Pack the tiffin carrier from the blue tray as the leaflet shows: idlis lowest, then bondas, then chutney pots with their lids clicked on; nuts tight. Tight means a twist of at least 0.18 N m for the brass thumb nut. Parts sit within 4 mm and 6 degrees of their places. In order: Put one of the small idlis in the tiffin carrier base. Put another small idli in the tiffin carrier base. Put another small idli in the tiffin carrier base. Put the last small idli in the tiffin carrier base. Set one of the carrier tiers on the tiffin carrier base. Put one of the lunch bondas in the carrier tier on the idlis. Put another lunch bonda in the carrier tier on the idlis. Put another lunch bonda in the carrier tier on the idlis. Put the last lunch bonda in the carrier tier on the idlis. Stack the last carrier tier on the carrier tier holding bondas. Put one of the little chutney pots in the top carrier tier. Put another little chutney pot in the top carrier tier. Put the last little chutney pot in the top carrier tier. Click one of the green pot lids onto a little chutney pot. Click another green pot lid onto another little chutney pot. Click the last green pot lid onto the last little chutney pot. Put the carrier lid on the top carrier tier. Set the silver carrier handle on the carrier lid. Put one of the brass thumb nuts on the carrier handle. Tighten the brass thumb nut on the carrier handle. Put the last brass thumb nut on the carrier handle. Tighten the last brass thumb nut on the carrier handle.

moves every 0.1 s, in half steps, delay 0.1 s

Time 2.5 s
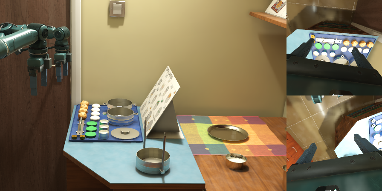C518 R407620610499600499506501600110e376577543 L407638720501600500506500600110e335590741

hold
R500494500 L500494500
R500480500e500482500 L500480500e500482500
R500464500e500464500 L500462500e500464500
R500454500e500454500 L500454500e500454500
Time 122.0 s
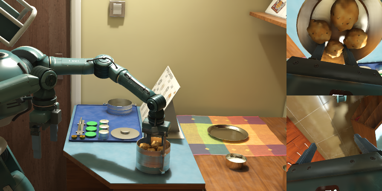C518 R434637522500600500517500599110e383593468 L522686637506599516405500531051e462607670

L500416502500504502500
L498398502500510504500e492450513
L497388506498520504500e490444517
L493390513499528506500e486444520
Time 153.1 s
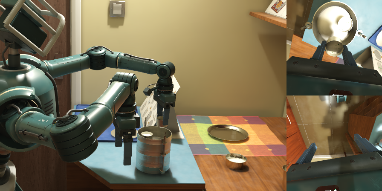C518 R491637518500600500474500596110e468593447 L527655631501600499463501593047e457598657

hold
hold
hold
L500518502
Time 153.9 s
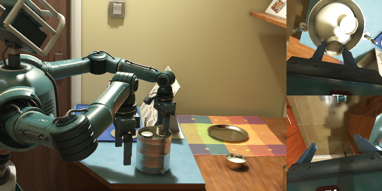C518 R491637518500600500474500596110e468593447 L527666632501600499463501593047e457603658

L500534500
L500524500
L500516500
L500508500
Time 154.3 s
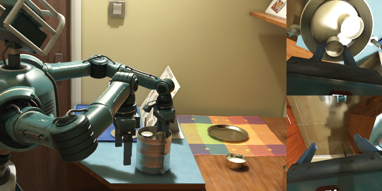C518 R491637518500600500474500596110e468593447 L527672632501600499463501593047e457606658

hold
hold
L500500500500500500510
L500500500500500500508
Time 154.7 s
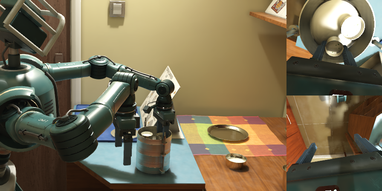C518 R491637518500600500474500596110e468593447 L527672632501600500463501593051e457606658

hold
hold
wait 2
L500474500e498480500
L498446502
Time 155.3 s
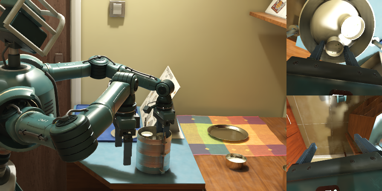C518 R491637518500600500474500596110e468593447 L527672632501600499463501593055e457605658

L491418511
L481408524500496500500
L466420550500494500500
L449448575500492500500e445466563
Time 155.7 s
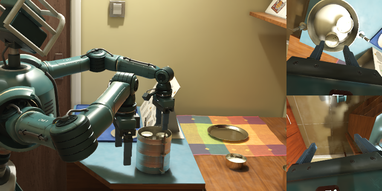C518 R491637518500600500474500596110e468593447 L525654635501600500461501592055e452597663

L438474590500492500500
L435492593500490502500
L435504595500490502500
L435514595500492502500
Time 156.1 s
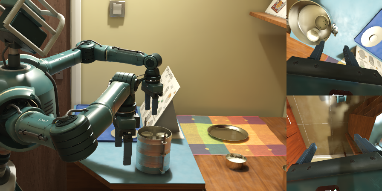C518 R491637518500600500474500596110e468593447 L511650654501600500455501589055e437595678

L436526590500492502500e428514551
L438536588500490500500e429516545
L440538588500490500500e428518539
L438540588500492502500e433520532
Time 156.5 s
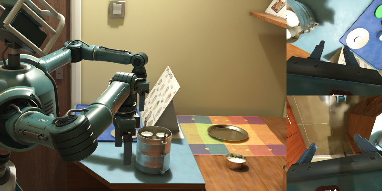C518 R491637518500600500474500596110e468593447 L497656673502600500449501586055e421598688

L438540588500492502500e431524528
L438540590500490500500e434522524
L438540590500490500500e440522519
L438542590500492500500e443520515
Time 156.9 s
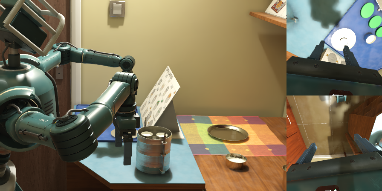C518 R491637518500600500474500596110e468593447 L484664692501600500444501583055e407603693

L438542588500492500500e447516510
L438540588500490500500
L438538588500490500500
L442538584500492500500
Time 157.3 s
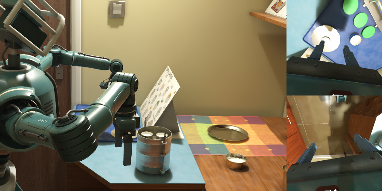C518 R491637518500600500474500596110e468593447 L470673711501600499438501579055e396607695

L450540570502494502500
L460538555502494502500
L474532535
L486524520500498500500
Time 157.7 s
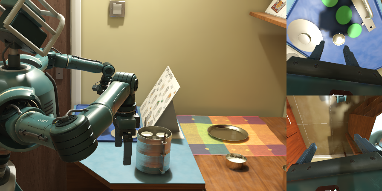C518 R491637518500600500474500596110e468593447 L460681724500600500435500576055e393609695

L495514509
hold
hold
hold
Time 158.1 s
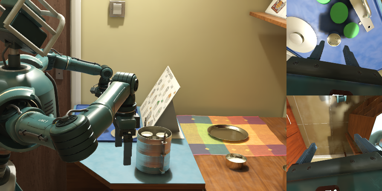C518 R491637518500600500474500596110e468593447 L459684726501600500434501575055e393610695

L502522498500500500505
L502546498
L500556500
L500550500
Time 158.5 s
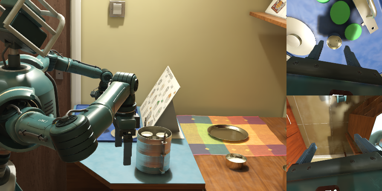C518 R491637518500600500474500596110e468593447 L459691726500600500434500575060e395612695

L500540500
L500528500e510500499
hold
L500502500
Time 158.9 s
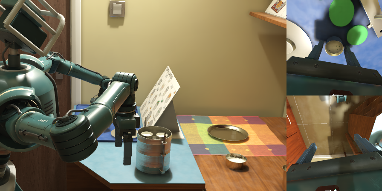C518 R491637518500600500474500596110e468593447 L459698726501600500434501575060e398612695

hold
hold
L500500500500500500460
L500500500500500500460
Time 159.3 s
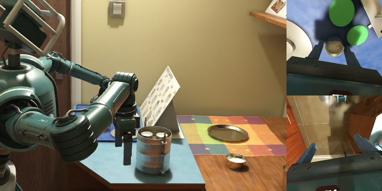C518 R491637518500600500474500596110e468593447 L459698726501600500434501575055e398612695

L500500500500500500460
L500500500500500500460
L500500500500500500490
L500500500500500500490
L500500500500500500490
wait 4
L502478498500498500500
